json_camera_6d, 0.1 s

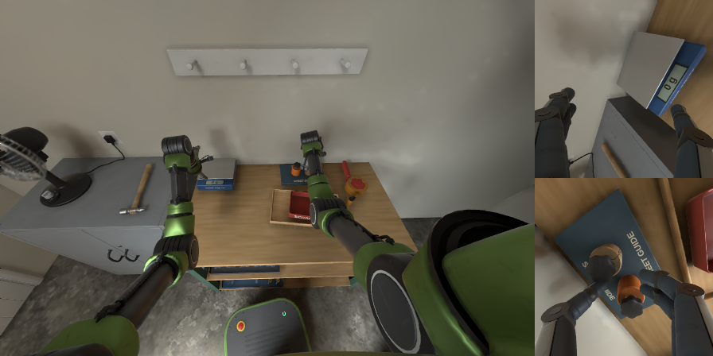R 216 -74 994, 0 64 77, -42 70 -58, 44, tips 0 -33 146, 12 29 146, -12 29 146. L -316 -70 843, -11 -14 98, 25 96 16, 126, tips 0 75 145, 12 -74 147, -12 -74 147. Base. Camera 818, 0 -64 -77
{"right": {"position": [0.216, -0.074, 0.994], "rotation": [0.909, 0.323, -0.265, -0.418, 0.698, -0.581], "gripper": 0.044, "thumb": [0.000, -0.033, 0.146], "index": [0.012, 0.029, 0.146], "middle": [-0.012, 0.029, 0.146]}, "left": {"position": [-0.316, -0.070, 0.843], "rotation": [0.962, -0.263, 0.070, 0.250, 0.955, 0.159], "gripper": 0.126, "thumb": [0.000, 0.075, 0.145], "index": [0.012, -0.074, 0.147], "middle": [-0.012, -0.074, 0.147]}, "base": [0.000, 0.000, 0.000]}

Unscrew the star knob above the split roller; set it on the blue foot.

{"right": {"position": [0.223, -0.045, 0.970], "rotation": [0.908, 0.323, -0.267, -0.419, 0.695, -0.584], "gripper": 0.038, "thumb": [0.000, -0.026, 0.145], "index": [0.012, 0.029, 0.146], "middle": [-0.012, 0.028, 0.146]}, "left": {"position": [-0.316, -0.070, 0.842], "rotation": [0.962, -0.264, 0.070, 0.250, 0.955, 0.160], "gripper": 0.126, "thumb": [0.000, 0.075, 0.145], "index": [0.012, -0.074, 0.147], "middle": [-0.012, -0.074, 0.147]}, "base": [0.000, 0.000, 0.000]}
